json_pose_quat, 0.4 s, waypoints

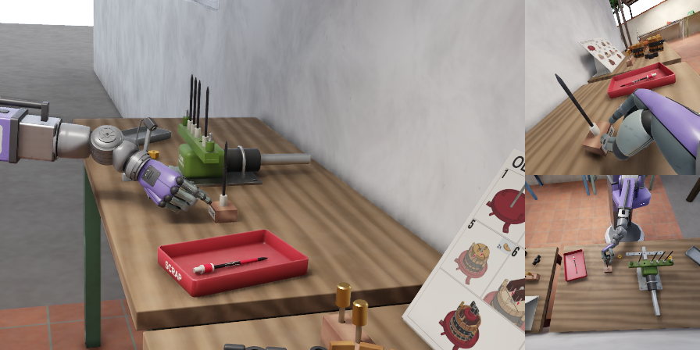R 673 -393 50, 84 -20 -50, -23 -97 0, 8, tips 15 29 122, 15 66 123, 6 37 87, -9 31 78, -18 32 70. Base. Camera -19 -1602 536, 54 79 -30, 83 -55 7
{"arm": {"position": [0.673, -0.393, 0.050], "rotation": [0.059, 0.860, -0.098, 0.498], "gripper": 0.008, "thumb": [0.015, 0.029, 0.122], "index": [0.015, 0.066, 0.123], "middle": [0.006, 0.037, 0.087], "ring": [-0.009, 0.031, 0.078], "little": [-0.018, 0.032, 0.070]}, "base": [0.000, 0.000, 0.000]}

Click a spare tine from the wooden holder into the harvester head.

{"arm": {"position": [0.712, -0.402, 0.045], "thumb": [0.015, 0.028, 0.122], "middle": [0.006, 0.037, 0.086]}}
